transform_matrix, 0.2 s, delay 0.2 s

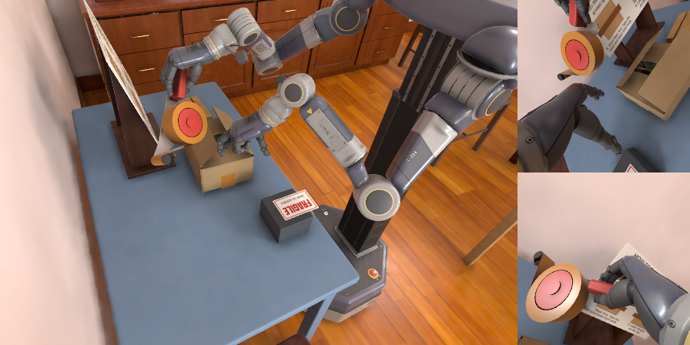R 600 -219 344, 42 -4 -91, 90 -6 42, 14, tips 14 27 127, 22 59 126, 5 52 122, -10 39 112, -22 40 101. L 472 -59 223, -1 0 -100, -88 47 1, 96, tips 16 13 123, 24 -106 124, 6 -106 125, -10 -40 66, -21 -39 59. Base. Camera 772 525 825, -36 -60 -72, -89 45 7
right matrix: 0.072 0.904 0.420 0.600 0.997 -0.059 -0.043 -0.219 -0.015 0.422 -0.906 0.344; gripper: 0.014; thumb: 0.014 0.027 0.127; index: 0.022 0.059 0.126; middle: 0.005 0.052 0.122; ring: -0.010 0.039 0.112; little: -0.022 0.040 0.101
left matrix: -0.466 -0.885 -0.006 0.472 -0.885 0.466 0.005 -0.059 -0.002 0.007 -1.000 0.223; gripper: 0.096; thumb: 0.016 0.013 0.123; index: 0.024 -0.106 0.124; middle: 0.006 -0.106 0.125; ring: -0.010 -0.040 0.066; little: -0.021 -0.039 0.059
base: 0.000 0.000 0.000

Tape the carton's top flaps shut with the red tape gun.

right matrix: -0.152 0.866 0.477 0.583 0.971 0.221 -0.093 -0.303 -0.186 0.449 -0.874 0.344; gripper: 0.001; thumb: 0.012 0.049 0.122; index: 0.020 0.045 0.121; middle: 0.005 0.044 0.117; ring: -0.009 0.033 0.107; little: -0.018 0.034 0.097
left matrix: -0.523 -0.852 0.001 0.476 -0.852 0.523 0.003 -0.154 -0.003 0.001 -1.000 0.220; thumb: 0.016 0.012 0.123
